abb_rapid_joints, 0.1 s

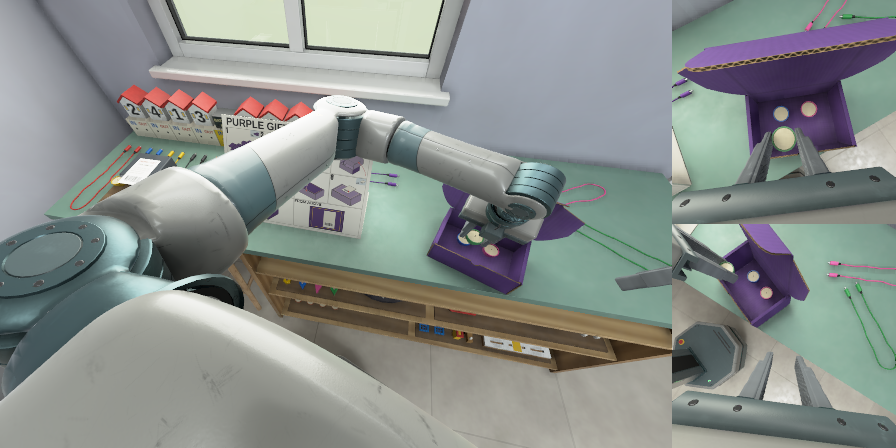R joints 87 65 -86 112 90 -80 3, 573 -345 1001, 13 17 -98, 70 -71 -3, 40. L joints 77 7 -89 102 58 -93 92, 588 -79 916, 33 0 -94, -1 -100 0, 41. Torso joints 736. Base. Head 31 54. Camera 118 35 1451, 49 31 -81, 52 -85 0
T_ROB_R: MoveAbsJ [87.2,64.7,-85.6,112.2,90.5,-79.6,3.2], vmax, fine, tool0;
T_ROB_R: g_MoveTo 40.4;
T_ROB_L: MoveAbsJ [77.3,7.3,-89.1,101.6,57.8,-92.8,92.4], vmax, fine, tool0;
T_ROB_L: g_MoveTo 40.9;
Set_torso [736.4];
Set_base [0.0,0.0,0.0];
Set_head [31.5,54.4];

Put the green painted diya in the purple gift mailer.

T_ROB_R: MoveAbsJ [87.2,64.6,-85.6,112.3,90.4,-79.5,3.3], vmax, fine, tool0;
T_ROB_L: MoveAbsJ [76.9,-0.3,-89.5,93.6,56.9,-92.0,92.5], vmax, fine, tool0;
T_ROB_L: g_MoveTo 36.0;
Set_base [0.0,-0.1,0.0];
